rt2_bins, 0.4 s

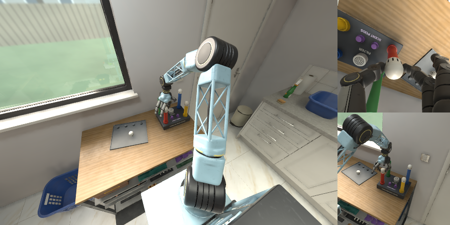R 715 -139 251, -2 6 -100, -43 90 6, 36, tips 0 -31 175, 30 96 176, 0 29 177, -30 94 177. Base. Camera 14 167 939, 65 -31 -69, -43 -90 0

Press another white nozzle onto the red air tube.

0 128 128 120 128 128 128 218 128 128 128 128 128 128 128 128 128 128 128 128 128 128 128
